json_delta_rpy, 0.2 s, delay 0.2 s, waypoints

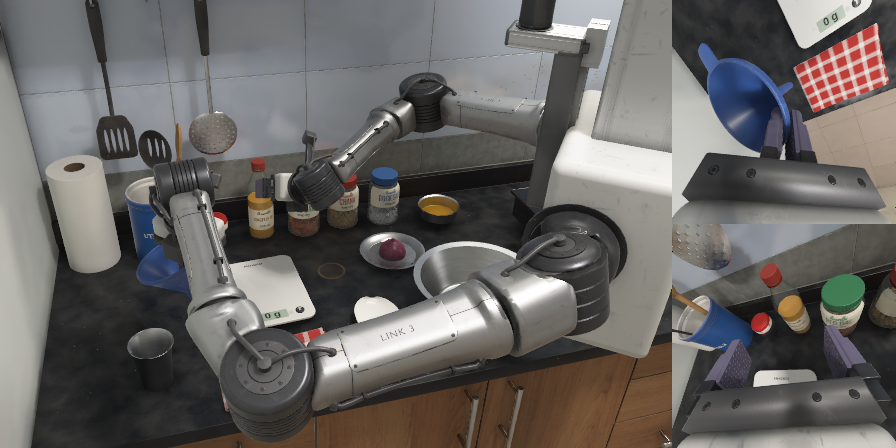R 629 -101 181, 74 -47 -47, -62 -74 -24, 90. L 584 265 242, 19 -20 -96, -98 -5 -18, 8. Base. Camera 26 929 849, 36 -77 -54, -90 -43 1

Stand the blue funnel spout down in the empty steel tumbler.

{"right": {"position": {"x": 29.6, "y": -4.1, "z": -22.8}, "rotation": {"roll": -15.4, "pitch": -4.4, "yaw": -7.7}}, "left": {"position": {"x": 13.1, "y": 44.7, "z": -11.2}, "rotation": {"roll": 9.3, "pitch": -14.9, "yaw": -3.0}, "grip": 0.07}, "base": {"forward": -0.1, "left": -0.1, "turn_left": 0.0}}
